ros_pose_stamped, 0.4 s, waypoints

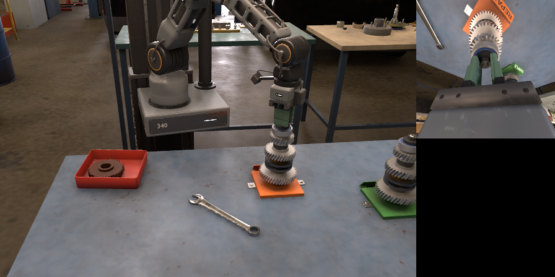R 491 245 217, 0 0 -100, -66 76 0, 20. Base. Camera 1307 -187 636, -85 23 -47, 26 97 0
pose: {position: {x: 0.4907, y: 0.2445, z: 0.2169}, orientation: {x: -0.350, y: 0.937, z: -0.002, w: 0.001}}
gripper: {position: 0.0204}
base: {forward: 0.0000, left: 0.0000, turn_left: 0.000}

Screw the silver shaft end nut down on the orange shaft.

pose: {position: {x: 0.4899, y: 0.2448, z: 0.2168}, orientation: {x: -0.157, y: 0.988, z: -0.002, w: 0.001}}
gripper: {position: 0.0086}
